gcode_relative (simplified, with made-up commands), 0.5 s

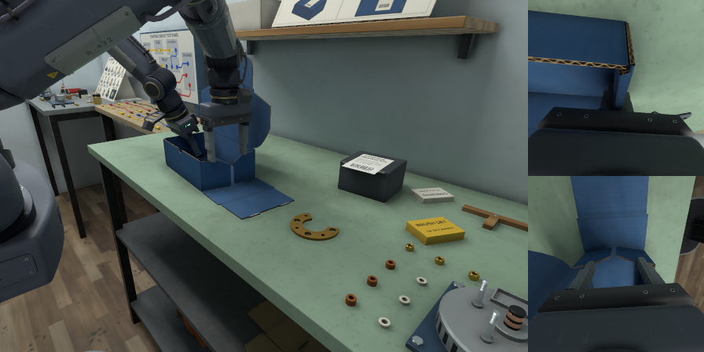R 528 -116 87, 0 0 -100, -100 6 0, 79. L 572 115 26, 38 -3 -92, 9 100 0, 9. Base. Camera 120 -695 315, 62 68 -38, 74 -67 0

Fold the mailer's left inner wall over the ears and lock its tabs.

T1 G91 G1 X0.0 Y0.0 Z0.0 A0.0 B0.0 C0.0 S79.3
T2 G91 G1 X-0.3 Y0.0 Z-17.8 A0.1 B0.0 C-0.1 S8.3
